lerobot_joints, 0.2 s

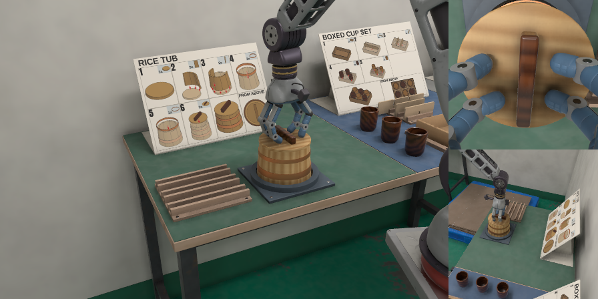R joints 59 24 111 0 48 -84, 550 -422 127, -2 4 -100, 91 41 -1, 49, tips 19 -34 143, 18 31 142, -18 28 140, -18 -26 140. Torso joints 360. Camera 723 543 562, -1 -90 -44, -100 4 -5
{"j1.pos": 59.2, "j2.pos": 23.5, "j3.pos": 111.0, "j4.pos": -0.1, "j5.pos": 48.0, "j6.pos": -83.5, "grip.pos": 39, "thumb_x.pos": 19.0, "thumb_y.pos": -33.6, "thumb_z.pos": 143.1, "index_x.pos": 18.4, "index_y.pos": 31.0, "index_z.pos": 142.0, "middle_x.pos": -18.4, "middle_y.pos": 27.8, "middle_z.pos": 140.0, "ring_x.pos": -18.4, "ring_y.pos": -25.6, "ring_z.pos": 139.6, "t1.pos": 360.2}

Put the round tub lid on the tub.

{"j1.pos": 59.2, "j2.pos": 23.5, "j3.pos": 111.0, "j4.pos": -0.1, "j5.pos": 48.0, "j6.pos": -83.5, "grip.pos": 39, "thumb_x.pos": 19.0, "thumb_y.pos": -29.8, "thumb_z.pos": 146.1, "index_x.pos": 18.4, "index_y.pos": 33.6, "index_z.pos": 144.0, "middle_x.pos": -18.4, "middle_y.pos": 34.1, "middle_z.pos": 142.0, "ring_x.pos": -18.4, "ring_y.pos": -34.6, "ring_z.pos": 141.1, "t1.pos": 360.2}
